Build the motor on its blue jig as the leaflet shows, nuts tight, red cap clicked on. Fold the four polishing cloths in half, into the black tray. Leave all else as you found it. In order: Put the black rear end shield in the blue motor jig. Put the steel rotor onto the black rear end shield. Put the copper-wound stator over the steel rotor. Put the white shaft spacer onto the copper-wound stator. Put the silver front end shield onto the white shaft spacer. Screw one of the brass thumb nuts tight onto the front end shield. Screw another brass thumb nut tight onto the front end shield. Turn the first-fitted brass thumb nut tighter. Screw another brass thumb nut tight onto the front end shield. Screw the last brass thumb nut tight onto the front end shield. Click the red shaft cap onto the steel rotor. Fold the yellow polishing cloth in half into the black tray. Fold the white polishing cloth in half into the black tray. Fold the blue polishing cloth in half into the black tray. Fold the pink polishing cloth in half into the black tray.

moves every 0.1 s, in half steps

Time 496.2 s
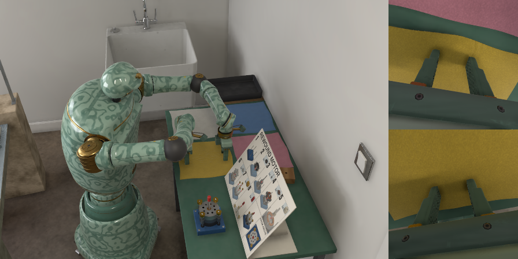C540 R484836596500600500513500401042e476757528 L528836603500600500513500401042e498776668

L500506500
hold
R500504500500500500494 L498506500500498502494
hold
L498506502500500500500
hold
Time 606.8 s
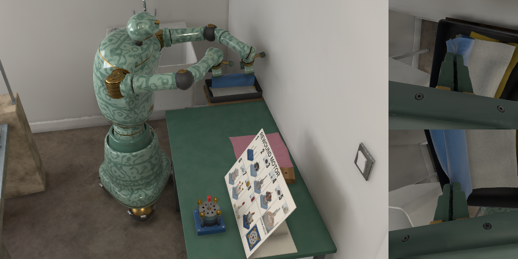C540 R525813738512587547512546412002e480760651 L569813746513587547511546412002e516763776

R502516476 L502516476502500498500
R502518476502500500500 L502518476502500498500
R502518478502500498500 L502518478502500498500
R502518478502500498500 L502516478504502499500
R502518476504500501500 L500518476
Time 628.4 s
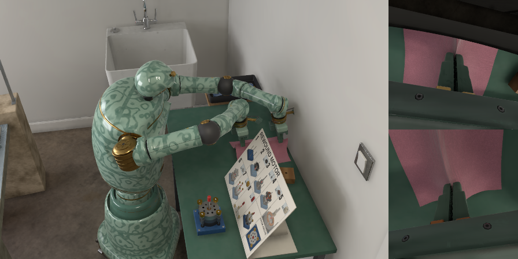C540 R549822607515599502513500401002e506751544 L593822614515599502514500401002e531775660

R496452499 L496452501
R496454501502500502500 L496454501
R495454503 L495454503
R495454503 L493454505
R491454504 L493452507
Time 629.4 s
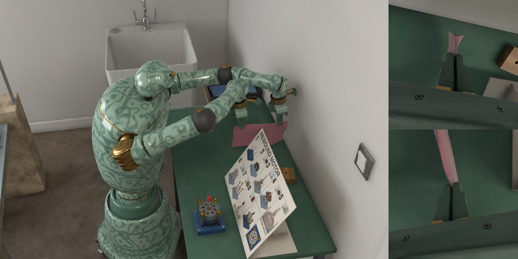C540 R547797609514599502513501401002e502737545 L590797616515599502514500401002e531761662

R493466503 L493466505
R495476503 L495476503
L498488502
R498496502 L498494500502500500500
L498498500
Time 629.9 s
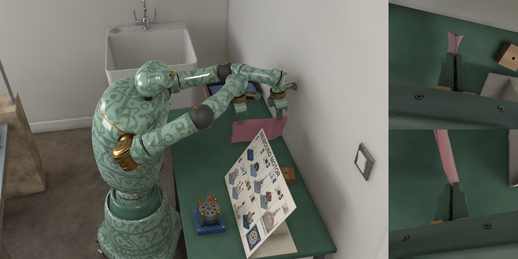C540 R546792609514599502513501401002e501734546 L590792617515599503514501401002e530758662

hold
hold
hold
hold
hold
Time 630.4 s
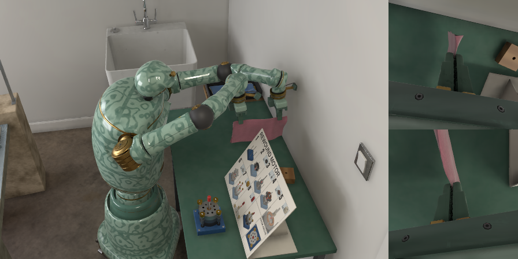C540 R546792610514599502513501401002e500734546 L589792617514599503514501401002e530758662

hold
hold
hold
B498503500
B494509499
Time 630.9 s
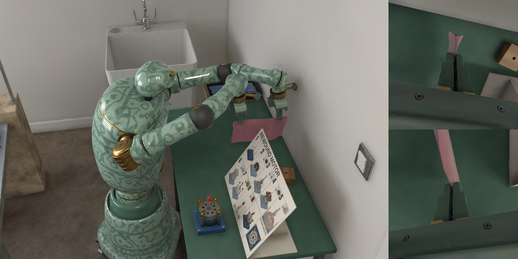C540 R546792610514599503513501401002e500734547 L589792617514599503514501401002e530758663

B489515498
B485521497
B482526497
R500498500 B479531496
B476535496
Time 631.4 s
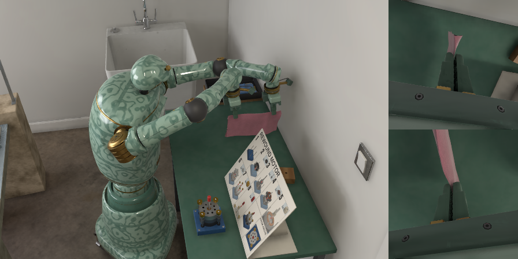C540 R540792622514599502512501401002e494734559 L584792629514599503513501401002e525758675

R498498502 B473538495
B471541495
B470543495
B470544494
B470544494
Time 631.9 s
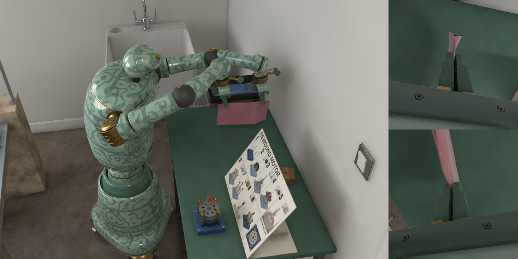C540 R529792644514599502510501401002e482734582 L573792650515599502511501401002e515758697

B470543495
B471541495
B473539495
B475536496
B478531496
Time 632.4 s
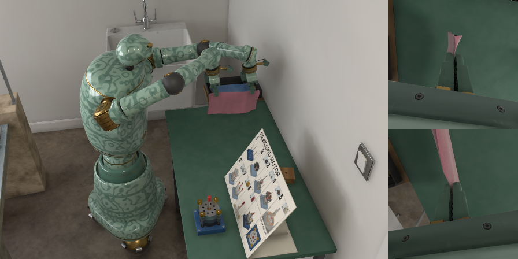C540 R519792666514599502508501400002e471734605 L563792672515599502509501400002e506758720

B481527497
B485522497
B489516498
B492511499
hold
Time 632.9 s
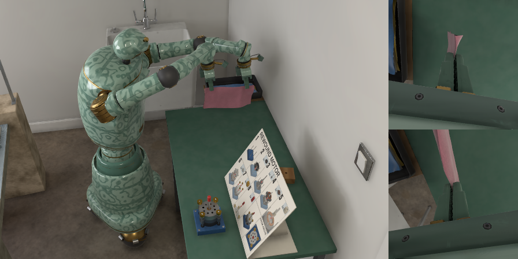C540 R515792677514599502508501400002e466734617 L559792682515599502508501400002e502758731

B499506499
B499515498
B498527497
B497537496
B497544495
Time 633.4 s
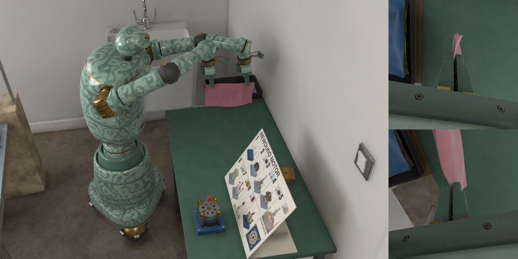C540 R516792687514599502507501400002e467734626 L560792691515599502507501400002e504757740

B496550494
B496552494
B496551494
B496547495
B497541495
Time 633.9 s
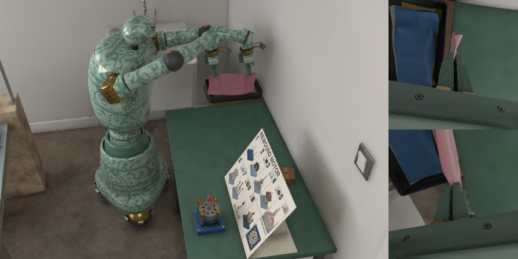C540 R521792710514599501505500400002e471734651 L565792714515599501505501400002e510758764

L498498498 B498533496
B498522498
B499510500
hold
hold
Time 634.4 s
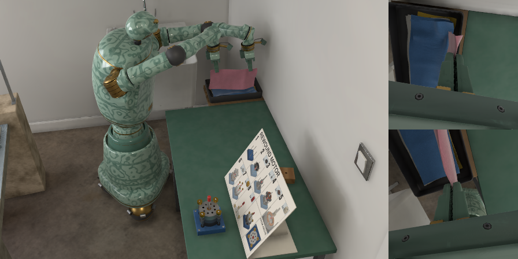C540 R523792719514599501504501400002e472734661 L567792723515599501504501400002e513758773

hold
hold
hold
hold
hold
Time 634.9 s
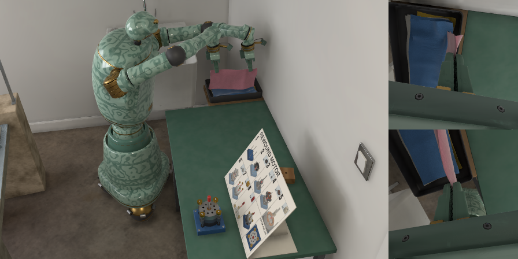C540 R523792719514599501504501400002e472734660 L567792723515599502504501400002e513758773

hold
hold
hold
hold
hold
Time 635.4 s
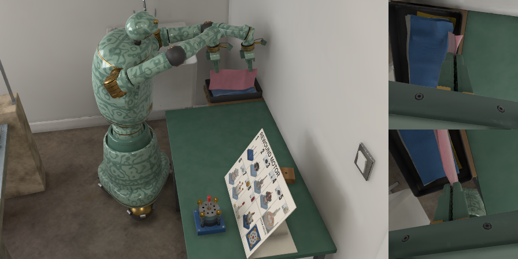C540 R523792719514599501504501400002e472734660 L567792723515599502504501400002e513758773

hold
hold
hold
hold
hold
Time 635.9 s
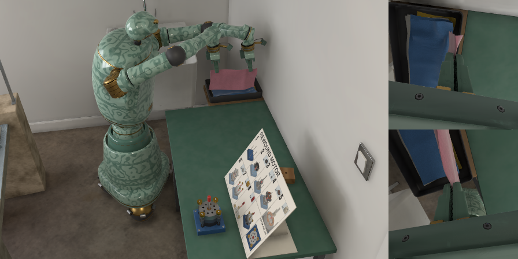C540 R523792719514599501504501400002e472734660 L567792723515599502504501400002e513758773

hold
hold
hold
hold
hold
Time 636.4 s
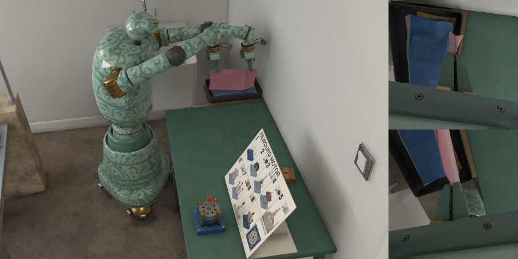C540 R523792719514599501504501400002e472734660 L567792723515599502504501400002e513758773

hold
hold
hold
R500498510506498499500 L500498512506498499500
R500498520510498500500 L499498526510496500500
R500498531516496501500 L501498541516496501500
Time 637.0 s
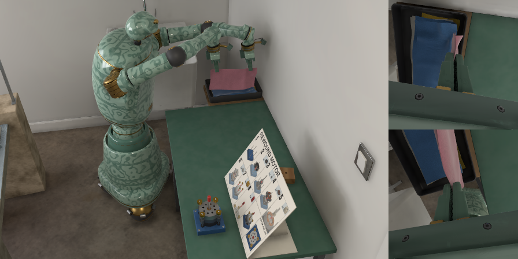C540 R523792721514599505505504400002e473735660 L568792725515599505506505400002e513757774

R503498539520494500500 L501498551520496500500
R503498541523494498500 L502496553522494500500
R503498541523494498500 L502496555524494500500
R503498541522494500500 L500498555522494500500
R502500543522494500500 L500502553522494500500
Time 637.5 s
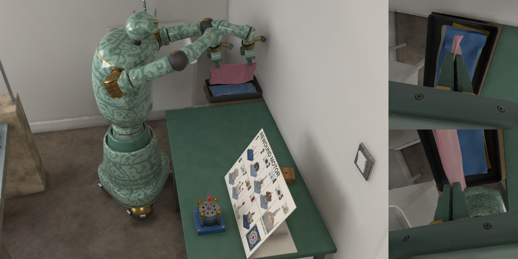C540 R525792732513596525510523403002e475741659 L568792739514596525510524404002e512754777

R499506547520496500500 L498508553520496502500
R495512548518498499500 L497512550518498501500
R495516548518500501500 L495514550516500501500
R496516546516500501500 L494514546514500501500
R495512536512500500500 L495512536510500502500
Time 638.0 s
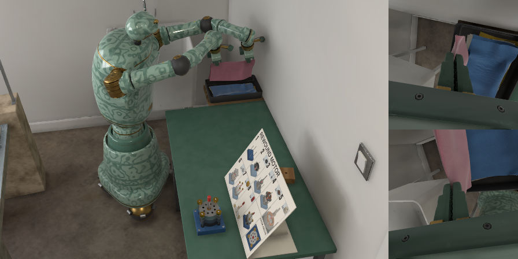C540 R524795744512591540512539409002e477748662 L568795753513590541512539409002e511754782

R495508526508500499500 L497508526508500501500
R497504514 L497504514
R499500504
hold
hold
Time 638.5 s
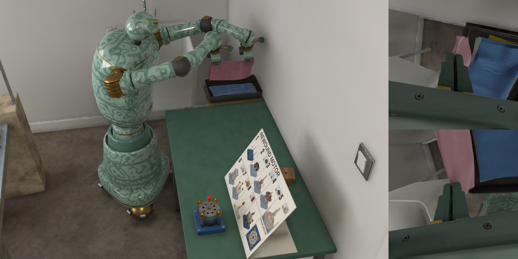C540 R524796748512589544512542410002e477750663 L567796756512589544512543410002e511755784

hold
hold
hold
hold
hold
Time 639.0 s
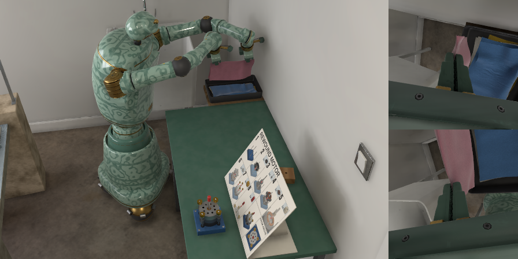C540 R524796748512589544512542410002e477750663 L567796756512589544512543410002e511755784

hold
R498506500 L498506500
R498514500502500500500 L498514500
R498522500 L500522502502500500500
R500526500 L500528500
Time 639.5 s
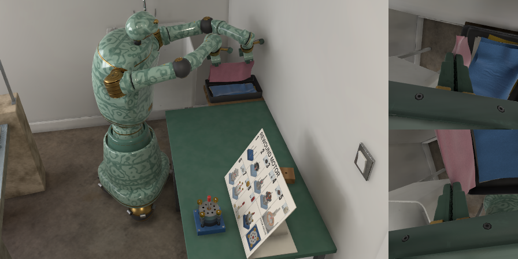C540 R524799748512589544512543410002e478752663 L567799756512589544512543410002e511756784

R499528496502500500500 L499528494502500498500
R498528489 L500526490e503524493
R501524484502502498500 L499524484
R501522482502502498500 L500522480502502498500
R502520478 L502520478
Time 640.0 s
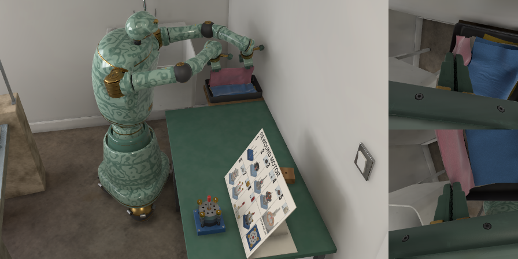C540 R524807745513588546511544411002e479756658 L568807753513588546512544411002e512762781

R502518476502500500500 L502520476502500498500
R502518476 L502518476502500498500
R501518474502500498500 L502516476
R501516474504500499500 L501516474502500500500
R502516476 L501516474504500499500
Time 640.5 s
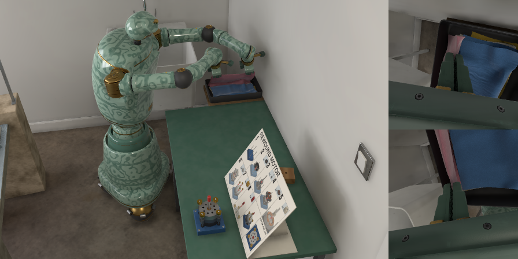C540 R525812738514587548512546412002e479759650 L569812746513587547512546412002e513765774

R502518476502500500500 L503516474
R502518476502500498500 L502518476502502498500
R500518476504502499500 L502518476502502498500
R500518476 L502518476504502499500
R502516476504500499500 L502518476
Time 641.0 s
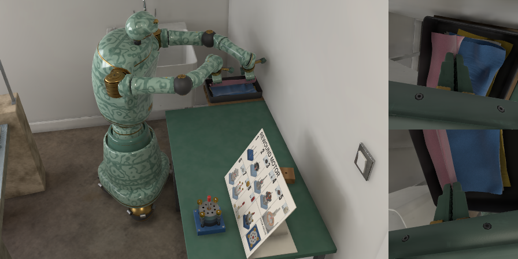C540 R526817731514586550511549413002e479763643 L570817740514585550511549413002e513768766

R502516476504500499500 L502518476502500498500
R502518476 L502516476502500498500
R502520476502502500500 L500518476504502499500
R502520478504500501500 L502520478
R502520480 L502520480502500498500
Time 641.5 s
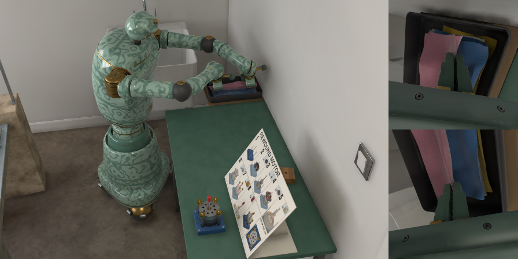C540 R527823725515584552511551415002e478767637 L570823733515584553511551415002e512772756

R501514484502500498500 L501514484
R500510488 L500508488502500500500
L499504494
hold
hold
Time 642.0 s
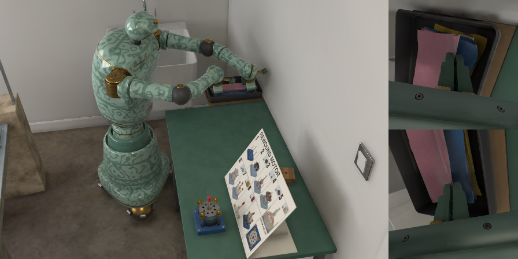C540 R527825722515583553511552415002e477769634 L571825731515583553511552415002e511773752

hold
R499500494 L499500492
R500502488500500500513 L500502488500500500513
R500502490 L500500490
hold
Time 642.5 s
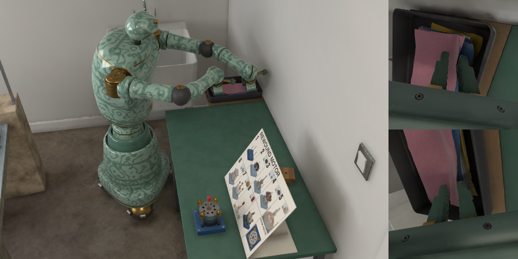C540 R528826720515583553511552415015e477770633 L571826729515583553511552415015e510774749

hold
hold
R496490499 L498490500
R494482499 L496482499
R494474491 L494474491
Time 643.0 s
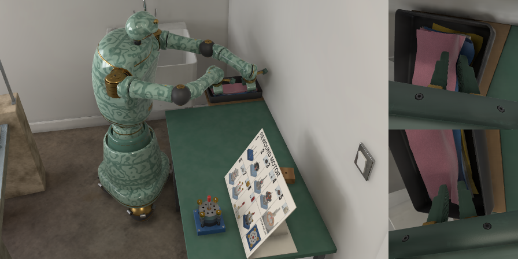C540 R527824720515583553511552415015e477768633 L571824729515583553511552415015e510773749

R493470480 L493472480
R494468477 L492470476
R492470478498500502506 L492468478498500500506
R490468486491498502500 L490466486492500501500
R489466492486498501519 L489466492486498501514
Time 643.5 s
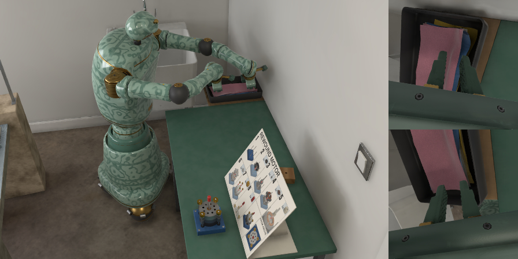C540 R525816715514585551511550414021e476763628 L569816723515585551511550414021e510768747

R486464497481498503500 L488464498483498503500
R484464499481498503514 L486464499483498503515
R486464497481498503500 L486462499481498503500
R486466497481498503515 L488462500481496503515
R486466499481496503500 L488464500481496505500
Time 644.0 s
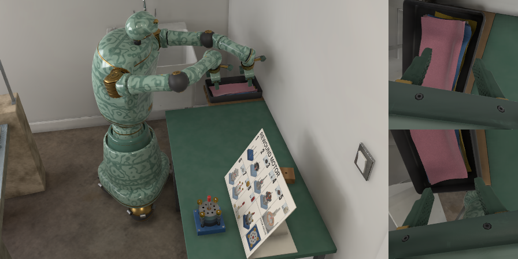C540 R522807715512592536511535407065e475750634 L566806723512592537512535407065e512762757

R486464497483498503515 L486464499483498503515
R488470498486498501500 L488470498486500501500
R490480498490498500500 L492480499489498502500
L498490500
hold
